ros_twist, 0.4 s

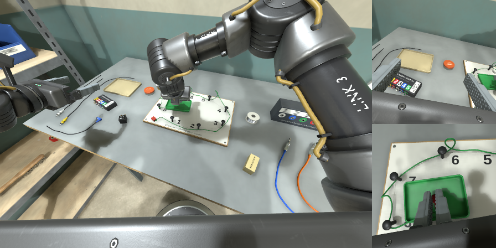R 588 22 42, 57 -7 -82, -13 -99 0, 7. L 505 349 185, 92 -25 -29, -28 -96 -6, 110. Base. Camera 126 -1 422, 63 -1 -77, -2 -100 0

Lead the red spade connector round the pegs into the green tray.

right_twist: {linear: {x: 0.083, y: -0.015, z: -0.010}, angular: {x: 0.03, y: 0.15, z: -0.11}}
right_gripper: {position: 0.005}
left_twist: {linear: {x: 0.000, y: 0.000, z: 0.000}, angular: {x: 0.00, y: 0.00, z: 0.00}}
left_gripper: {position: 0.110}
cmd_vel: {linear: {x: 0.000, y: 0.000}, angular: {z: 0.000}}
